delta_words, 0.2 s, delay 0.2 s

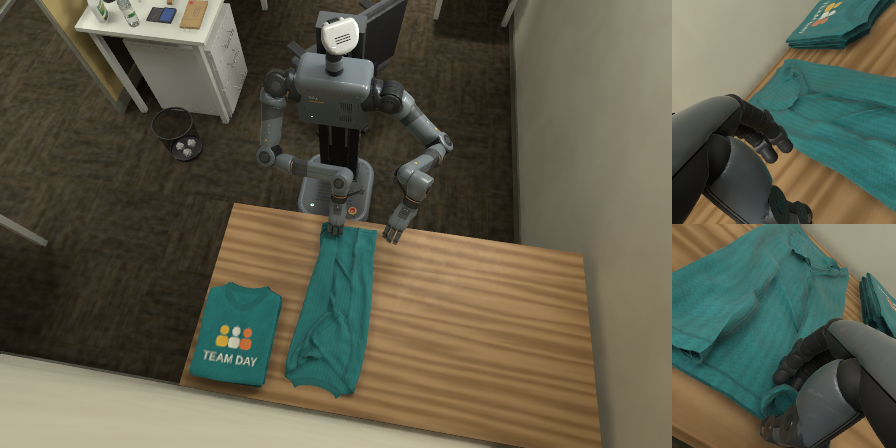R 13 1533 682, -2 100 -4, -18 -5 -98, 31, tips 17 23 124, 26 71 125, 6 71 124, -15 71 121. L 209 1362 593, -6 99 -9, 53 11 84, 52, tips 17 -13 124, 27 -80 125, 6 -81 124, -16 -81 121. Base. Camera 1557, 0 91 41, 100 0 0

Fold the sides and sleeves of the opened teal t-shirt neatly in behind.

R right 3 up 3 away 11 tipaway 5 tipright 1 close 1t500500500i500500500m500500500r500500500 L open 1t500500500i500500500m500500500r500500500
